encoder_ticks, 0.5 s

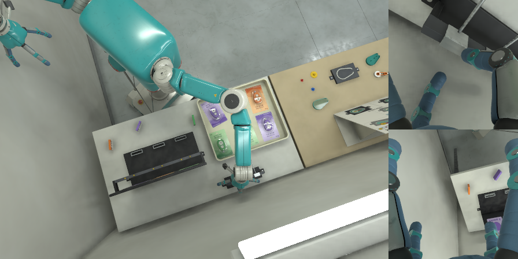R joints 148 42 -83 67 141 -115 -21, 332 -69 497, 0 0 -100, 0 100 0, 126, tips 0 -73 123, 72 0 123, 0 72 123, -72 0 123. L joints 90 131 -116 76 108 -56 4, 171 837 100, 16 27 -95, -66 -68 -31, 29, tips 0 21 123, 96 0 108, 0 -21 123, -96 0 108. Torso joints 337. Base. Camera 242 604 1201, -11 -10 -99, -67 74 0
3728,2521,1104,2811,3658,735,1807,126,0,-73,123,72,0,123,0,72,123,-72,0,123,3069,3543,728,2912,3279,1415,2089,29,0,21,123,96,0,108,0,-21,123,-96,0,108,337,0,0,2048

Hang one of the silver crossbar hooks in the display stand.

3728,2521,1104,2812,3658,735,1807,126,0,-73,123,72,0,123,0,72,123,-72,0,123,3072,3526,660,2932,3291,1487,2105,29,0,21,123,96,0,108,0,-21,123,-96,0,108,337,0,0,2048
